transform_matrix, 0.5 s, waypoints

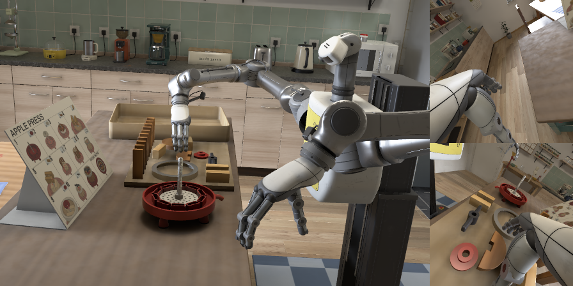R 511 -337 75, -11 3 -99, 8 100 2, 104, tips 8 -17 129, 25 119 131, 7 120 132, -11 120 128. L 343 575 212, 0 0 -100, -94 -34 0, 104, tips 9 10 133, 25 -112 135, 6 -113 135, -11 -113 131. Camera 507 1340 625, -6 -95 -31, -100 4 6
right matrix: -0.991 0.083 -0.106 0.511 0.079 0.996 0.033 -0.337 0.108 0.024 -0.994 0.075; gripper: 0.104; thumb: 0.008 -0.017 0.129; index: 0.025 0.119 0.131; middle: 0.007 0.120 0.132; ring: -0.011 0.120 0.128
left matrix: 0.339 -0.941 0.001 0.343 -0.941 -0.339 0.001 0.575 0.000 -0.002 -1.000 0.212; gripper: 0.104; thumb: 0.009 0.010 0.133; index: 0.025 -0.112 0.135; middle: 0.006 -0.113 0.135; ring: -0.011 -0.113 0.131

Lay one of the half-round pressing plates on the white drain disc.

right matrix: -0.991 0.083 -0.106 0.520 0.080 0.996 0.033 -0.364 0.108 0.024 -0.994 0.092
left matrix: 0.339 -0.941 0.001 0.342 -0.941 -0.339 0.001 0.575 0.000 -0.001 -1.000 0.212
